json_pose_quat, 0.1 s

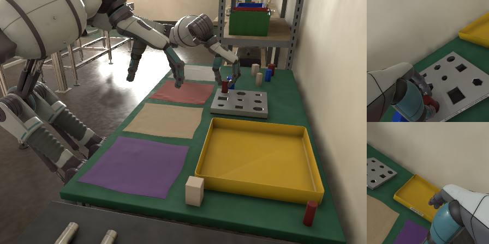R 584 -302 1036, 0 0 -100, 100 0 0, 119, tips 21 -13 152, 30 130 154, 6 130 155. L 747 155 874, 1 -2 -100, -100 0 -1, 19, tips 21 -36 153, 30 -77 154, 6 -74 154. Base. Camera 840 -1034 1303, -20 86 -47, 97 23 0
{"right": {"position": [0.584, -0.302, 1.036], "rotation": [0.000, 0.707, 0.707, 0.000], "gripper": 0.119, "thumb": [0.021, -0.013, 0.152], "index": [0.030, 0.130, 0.154], "middle": [0.006, 0.130, 0.155]}, "left": {"position": [0.747, 0.155, 0.874], "rotation": [0.001, 0.707, -0.707, 0.012], "gripper": 0.019, "thumb": [0.021, -0.036, 0.153], "index": [0.030, -0.077, 0.154], "middle": [0.006, -0.074, 0.154]}, "base": [0.000, 0.000, 0.000]}

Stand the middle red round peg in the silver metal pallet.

{"left": {"position": [0.747, 0.155, 0.869], "gripper": 0.004, "thumb": [0.023, -0.048, 0.150], "index": [0.030, -0.068, 0.152], "middle": [0.006, -0.072, 0.153]}}
